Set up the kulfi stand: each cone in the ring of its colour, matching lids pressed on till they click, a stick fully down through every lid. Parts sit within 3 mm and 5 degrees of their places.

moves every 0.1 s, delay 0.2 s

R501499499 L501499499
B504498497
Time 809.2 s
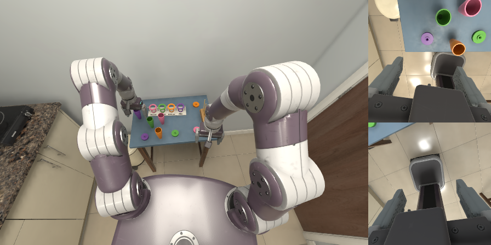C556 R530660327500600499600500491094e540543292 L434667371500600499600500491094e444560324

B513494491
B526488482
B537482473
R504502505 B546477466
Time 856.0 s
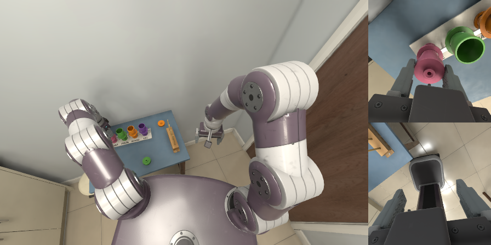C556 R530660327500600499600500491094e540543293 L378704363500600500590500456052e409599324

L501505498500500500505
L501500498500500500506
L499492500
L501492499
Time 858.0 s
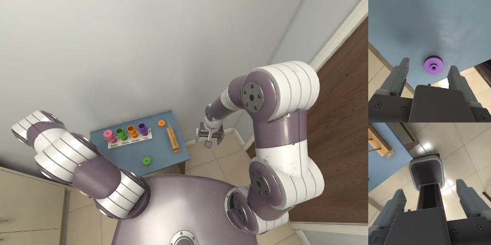C556 R530660327500600499600500491094e541543292 L384713307500600500593500464073e399588298

L501508492
hold
hold
L501506499
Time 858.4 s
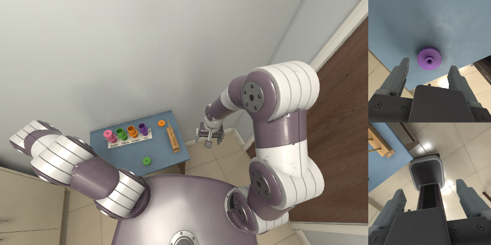C556 R530660327500600499600500491094e541543292 L385717302500600500593500464073e397592296

L501514499499500500500
L501520500
L501521500500500500500
L501516499
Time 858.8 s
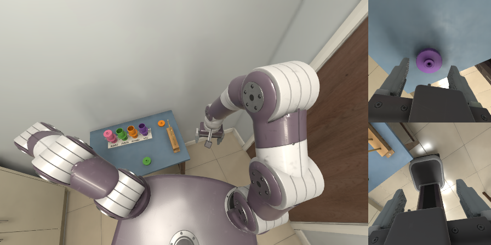C556 R530660327500600499600500491094e541543292 L385723302501600499593499464073e397597297

L500510499
hold
L501500499
hold
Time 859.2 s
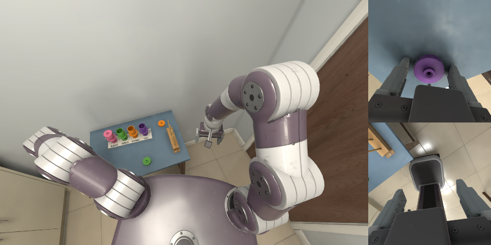C556 R530660327500600499600500491094e541543292 L385728302501600499593499464073e396603297

L501499499500500500467
hold
hold
hold
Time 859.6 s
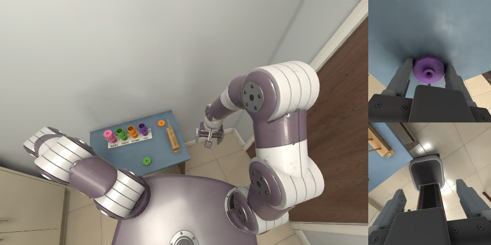C556 R530660327500600499600500491094e541543292 L385728302501600499593499464052e396602297

L501498500
L502490501
L504481504
L510473514
L517468525
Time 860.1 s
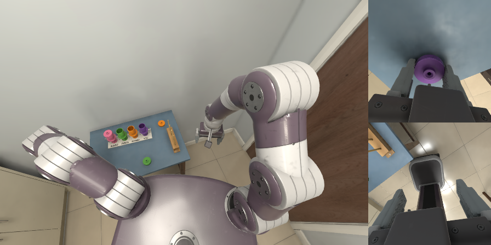C556 R530660327500600499600500491094e541543292 L385725303500600499593499464052e397599297

L522470534
L526475539
L528479541
L528482542
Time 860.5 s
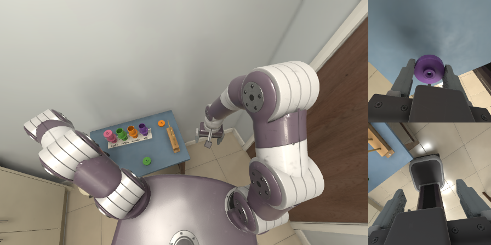C556 R530660327500600499600500491094e541543292 L393712317500600499593500464052e406587307

L528483543
L529483543
L529482543
L529482543
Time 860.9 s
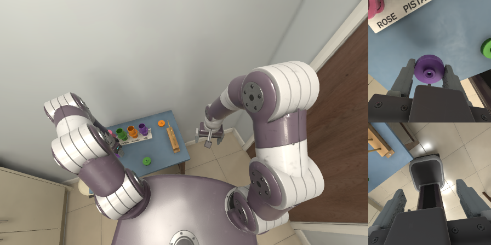C556 R530660327500600499600499491094e541543292 L405705335500600498593500464052e419582317

L528482543
L528483543
L529483544
L529483543
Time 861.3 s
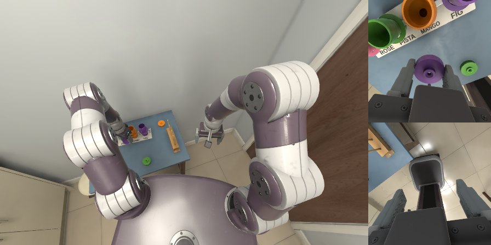C556 R530660327500600499600500491094e540543292 L416698353500600499593500464052e430579324

L528484541
L525486537
L519490529
L513494519
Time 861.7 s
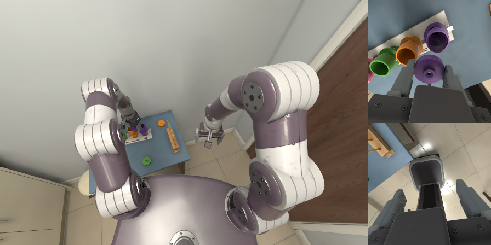C556 R530660327500600499600500491094e540543292 L427692371500600498593499464052e439580330

L506497508
L502499501
hold
L501499499
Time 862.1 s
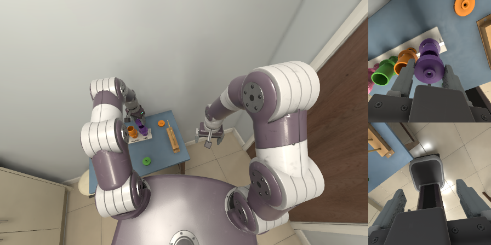C556 R530660327500600499600500491094e540543292 L431691376500600499593499464052e441582331

L501500499
L501508498
L501516498501500500500
L500521498
L500523499
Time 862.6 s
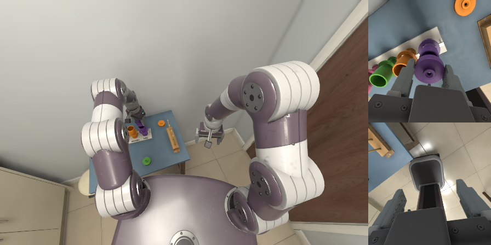C556 R530660327500600499600500491094e540543292 L431694376501600499593499464052e441584332

L501520499
L501515499
L501512499
L501511498
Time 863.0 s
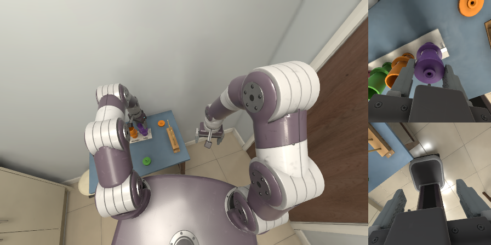C556 R530660327500600499600500491094e540543292 L431703376501600499593499464052e441591334

L501512498
L500511498
hold
hold
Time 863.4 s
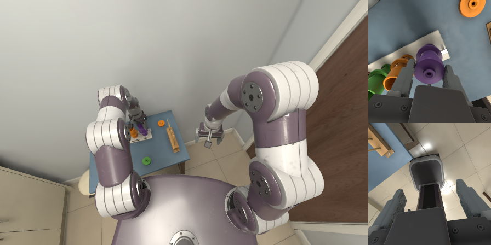C556 R530660327500600499600500491094e540543294 L430704378500600501593500464052e440593336

L501504498499500500510
L501500499499500500508
L500497501
L500493499
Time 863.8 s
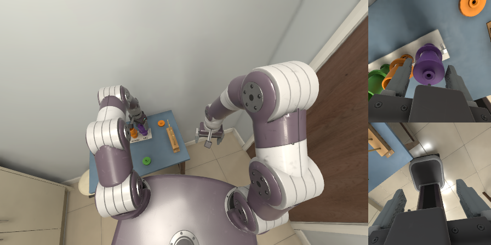C556 R530660327500600499600500491094e540543292 L431705376500600499593499464060e441593335

L501488497
L502481498500499500500
L508477502501496500500
L515476508501492500507
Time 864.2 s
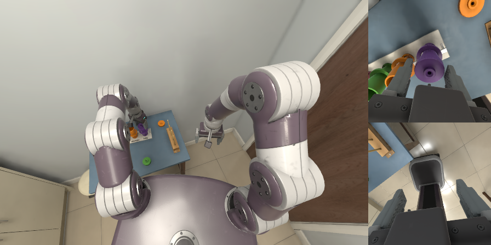C556 R530660327500600499600500491094e540543292 L431700376501600499593499464060e441589334

L526484518502488500500
L535495525502485499514
L538504529503484499500
L538512529503484500500
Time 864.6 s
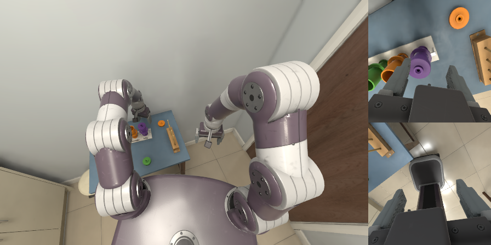C556 R530660327500600499600500491094e540543292 L441694383500600502598500480074e447586335

L534522526503485500500
L528532521503488499500
L519539514502492499500
L512540507502495500500
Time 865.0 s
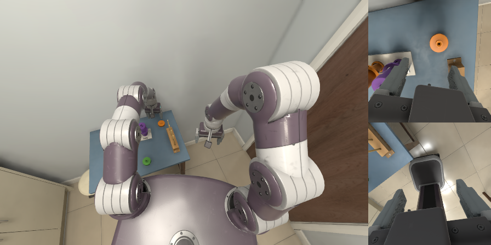C556 R530660327500600499600500491094e540543292 L455703395500600505600500502074e456600340

L506532503
L502520501501499500500
L500510499
hold
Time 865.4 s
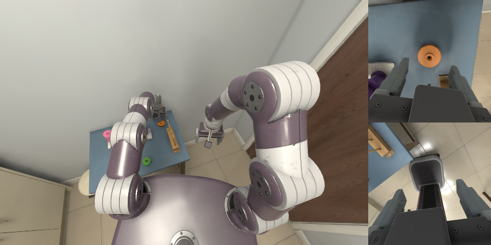C556 R530660327500600499600500491094e540543291 L458717397499600506600500507074e458614341

hold
hold
L500506499
L500514498
L500520498
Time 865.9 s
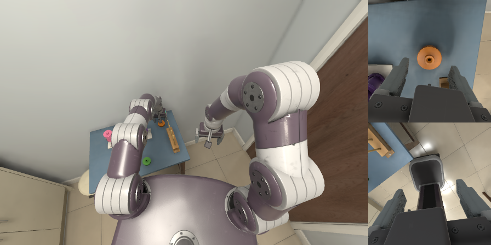C556 R530660327500600499600500491094e540543292 L458718397499600506600500507074e458616341

L500521499501500499500
L500517499
L500510499
L500504499
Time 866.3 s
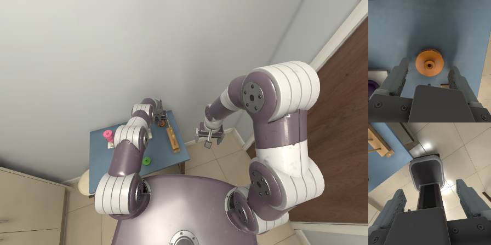C556 R530660327500600499600500491094e540543292 L458727397500600506600499507074e458625340

hold
hold
L500498499500500500466
hold
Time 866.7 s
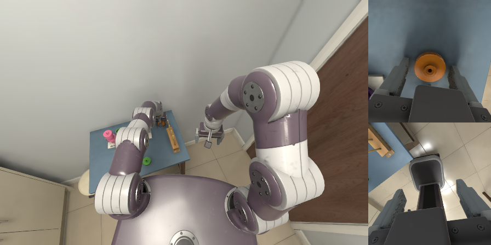C556 R530660327500600499600500491094e540543292 L458729397500600507600499507074e458627340

hold
hold
L501498498
L500490498
L499479499
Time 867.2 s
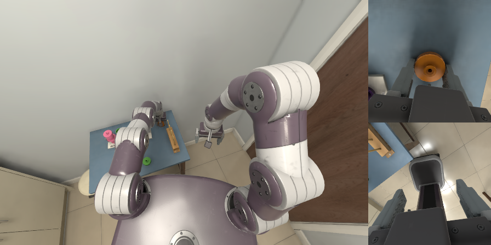C556 R530660327500600499600500491094e540543292 L458728397500600507600499507052e458627340

L497465497500502500500
L493455494500503500500
L486450490499505500500
L480452486499508501500
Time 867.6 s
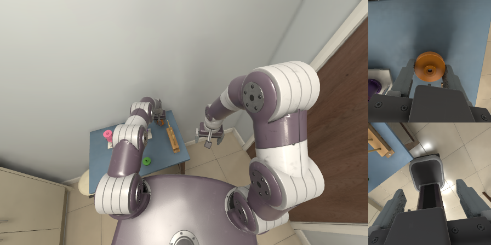C556 R530660327500600499600500491094e540543291 L457718396500600508600499505052e457611340

L472458482499511501500
L465464478499513500500
L459472475499515500500
L456480473499517500500
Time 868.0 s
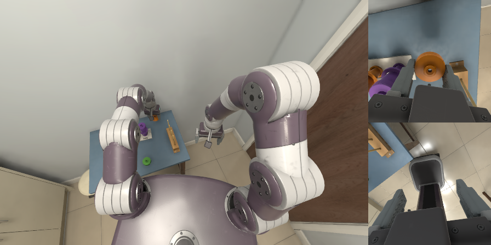C556 R530660327500600499600500491094e540543292 L447699391501600508600500492052e449591336

L454485472499518501500
L454487472499517501500
L456490472499517501500
L460493474499516500500
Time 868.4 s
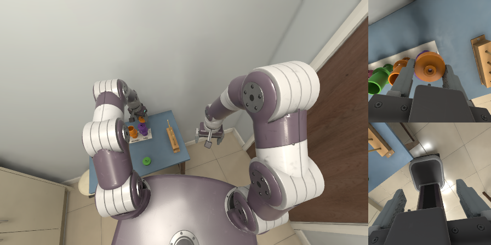C556 R530660327500600499600500491094e540543292 L428691380503600507595499468052e438581330

L470499481500512500500
L481504488500507501500
L492504494
hold
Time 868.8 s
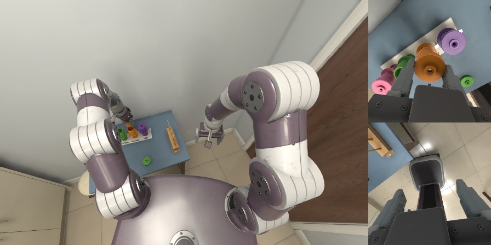C556 R530660327500600499600500491094e541543292 L414689371505600506586499450052e429580326

L501499499
hold
L501500498
L502507499
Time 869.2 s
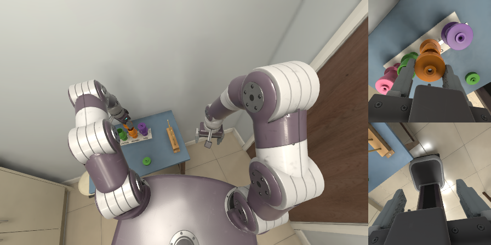C556 R530660327500600499600500491094e540543292 L412690370504600506586500449052e429580326

L503516499
L502521500500501500500
L501523499
L501520499
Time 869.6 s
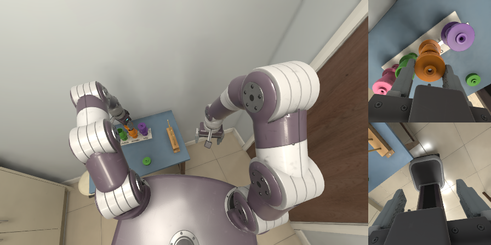C556 R530660327500600499600500491094e540543292 L413695370504600505586499449052e429585327

L501515498
L501512498
L501511498
L502511498
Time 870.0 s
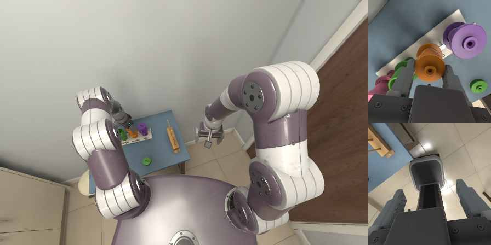C556 R530660327500600499600500491094e540543292 L413703370504600506585499448052e428590329

hold
hold
L501505498498500500510
L501500498498500500508
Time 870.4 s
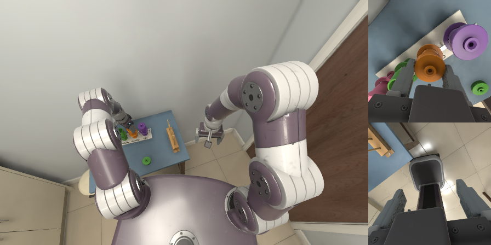C556 R530660327500600499600500491094e540543293 L412704371504600507585500448052e427591330

L500495500
L501493498
L501488497
L501480497499500501500
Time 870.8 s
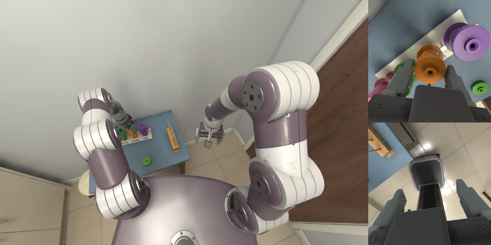C557 R530660327500600499600500491094e541543291 L413704370504600505585499448060e428590328

L504474492498501501500
L509474485498501501500
L516484473497500502500
L522498463496500502508
